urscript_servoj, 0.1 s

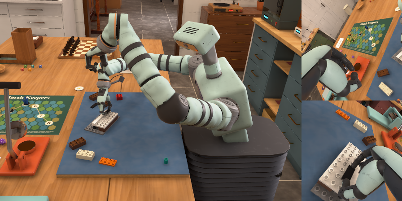R joints 97 48 -60 85 125 -80 15, 589 -29 64, -22 2 -97, 39 92 -8, 17, tips 14 18 92, 15 57 92, 6 38 53. L joints 128 71 -56 81 136 -115 57, 587 204 368, 0 0 -100, -90 44 0, 0, tips 15 -30 90, 15 -48 92, 5 -37 62. Torso joints 93. Base. Camera 442 1098 775, -4 -87 -50, -100 3 3
servoj([1.6888, 0.8399, -1.0418, 1.4829, 2.1775, -1.4046, 0.2703]) # right
rq_move(201) # right
set_thumb([0.014, 0.018, 0.092]) # right
set_index([0.015, 0.057, 0.092]) # right
set_middle([0.006, 0.038, 0.053]) # right
servoj([2.2404, 1.2350, -0.9765, 1.4094, 2.3689, -2.0104, 1.0029]) # left
rq_move(255) # left
set_thumb([0.015, -0.030, 0.090]) # left
set_index([0.015, -0.048, 0.092]) # left
set_middle([0.005, -0.037, 0.062]) # left
set_torso([0.093])
set_base([0.000, 0.000, 0.0000])

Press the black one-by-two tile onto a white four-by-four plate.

servoj([1.6847, 0.8390, -1.0422, 1.4867, 2.1624, -1.3965, 0.2681]) # right
rq_move(249) # right
set_thumb([0.014, 0.026, 0.088]) # right
set_index([0.016, 0.047, 0.087]) # right
set_middle([0.006, 0.037, 0.053]) # right
servoj([2.2394, 1.2352, -0.9762, 1.4092, 2.3687, -2.0096, 1.0021]) # left
set_index([0.015, -0.048, 0.091]) # left
set_middle([0.005, -0.037, 0.061]) # left
set_base([0.000, 0.000, 0.0002])
